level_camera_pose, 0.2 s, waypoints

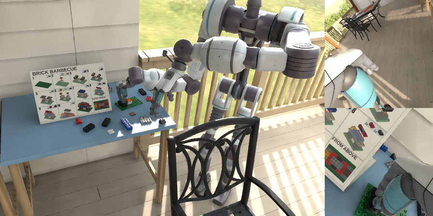R -192 976 1531, -1 100 1, -60 -2 80, 0, tips 22 46 152, 25 70 153, 9 54 87. L 47 680 1041, 0 100 0, 54 0 84, 119, tips 21 13 152, 30 -130 154, 6 -130 154. Base. Camera 1803, 4 56 83, 100 -7 0
R452744633499600501440498580000t500500500i500500500m500500500 L512670510500600500554500584119t500500500i500500500m500500500 B500500500

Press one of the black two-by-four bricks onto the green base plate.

R454738634499600502440498580000t500498501i500502501m500500496 L512669510500600500554500584119
